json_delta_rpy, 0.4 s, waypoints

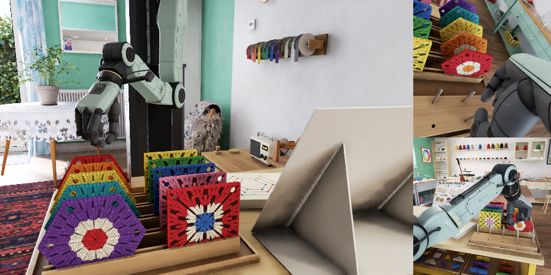R 405 -322 126, 0 1 -100, 72 -70 -1, 4, tips 22 40 129, 24 74 130, 8 52 89, -13 48 79. Camera 1163 -453 304, -85 48 -20, 49 87 2

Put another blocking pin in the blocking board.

{"arm": {"position": {"x": -7.2, "y": -18.5, "z": -13.3}, "rotation": {"roll": -0.5, "pitch": 0.4, "yaw": -2.3}, "grip": 0.04, "thumb": {"thumb_x": 0.0, "thumb_y": 0.1, "thumb_z": 0.0}, "index": {"index_x": -0.1, "index_y": 0.0, "index_z": -0.1}, "middle": {"middle_x": -0.1, "middle_y": 0.1, "middle_z": 0.2}, "ring": {"ring_x": 0.0, "ring_y": 0.1, "ring_z": -0.7}}}
